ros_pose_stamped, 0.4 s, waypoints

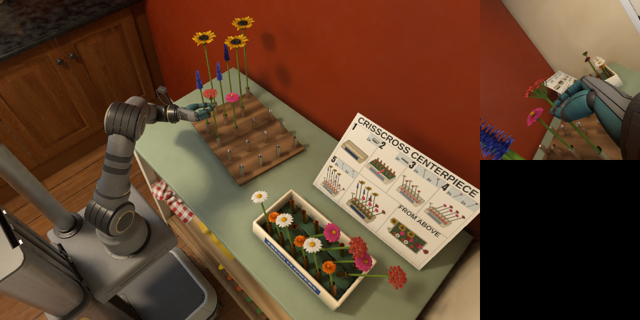R 515 117 215, 98 -18 -3, -18 -97 13, 0, tips 13 32 104, 14 47 105, 6 37 60. Base. Camera 51 -544 1017, 39 43 -81, 74 -68 -1
pose: {position: {x: 0.5147, y: 0.1169, z: 0.2152}, orientation: {x: 0.717, y: -0.018, z: 0.688, w: 0.111}}
gripper: {position: 0.0000}
thumb: {thumb_x: 0.0127, thumb_y: 0.0317, thumb_z: 0.1040}
index: {index_x: 0.0136, index_y: 0.0472, index_z: 0.1049}
middle: {middle_x: 0.0055, middle_y: 0.0370, middle_z: 0.0596}
base: {forward: 0.0000, left: 0.0000, turn_left: 0.000}

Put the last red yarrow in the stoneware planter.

pose: {position: {x: 0.5151, y: 0.1195, z: 0.2326}, orientation: {x: 0.717, y: -0.018, z: 0.688, w: 0.111}}
thumb: {thumb_x: 0.0128, thumb_y: 0.0346, thumb_z: 0.1030}
index: {index_x: 0.0142, index_y: 0.0438, index_z: 0.1038}
middle: {middle_x: 0.0055, middle_y: 0.0370, middle_z: 0.0574}
